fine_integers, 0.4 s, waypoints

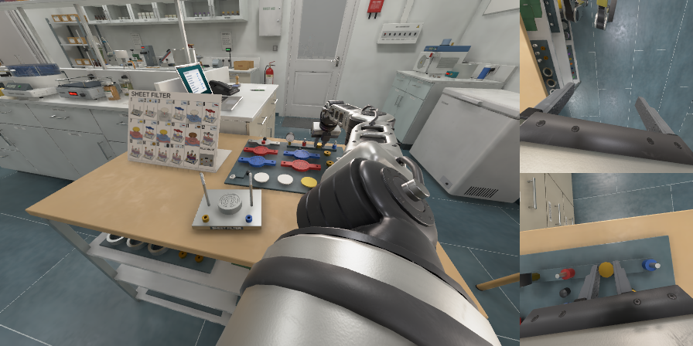R 182 -870 837, 17 -40 -90, -92 -38 0, 25. L 406 224 1171, 0 0 -100, 0 100 0, 110. Base. Head -62 36. Camera 81 -77 1211, 38 -71 -59, -88 -47 0
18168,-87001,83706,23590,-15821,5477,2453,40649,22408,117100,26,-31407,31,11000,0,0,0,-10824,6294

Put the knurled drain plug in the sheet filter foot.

19195,-84986,86896,23894,-15519,5490,0,40649,22412,117099,25,-31407,32,11000,-15,1,-1,-10818,6293
